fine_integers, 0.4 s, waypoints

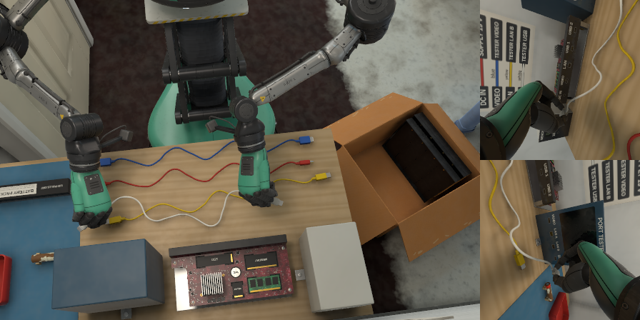R 617 -290 96, 31 -50 -81, 88 47 5, 3, tips 13 33 124, 20 57 125, 6 45 63, -10 43 56, -22 42 51. L 615 114 93, 31 51 -80, -89 46 -6, 4, tips 14 -32 124, 16 -58 125, 6 -45 62, -10 -43 56, -22 -42 51. Base. Camera 883 12 1004, -37 5 -93, 13 99 0
61692,-29009,9566,13317,21758,-3766,278,1312,3336,12407,1953,5746,12520,632,4481,6276,-1043,4277,5589,-2191,4162,5084,61545,11391,9346,-13421,21594,3768,426,1350,-3210,12442,1585,-5758,12526,648,-4512,6231,-1033,-4300,5624,-2189,-4152,5081,0,0,0

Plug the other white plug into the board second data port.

61359,-29109,10403,9964,23328,-2610,0,1912,6283,11158,2162,3004,11072,629,4482,6297,-1065,4302,5564,-2118,4086,5162,61372,5763,10247,-10013,23145,2529,0,1580,-4822,11930,1855,-4322,11976,644,-4511,6217,-1053,-4255,5603,-2146,-4145,5096,-1,0,-1
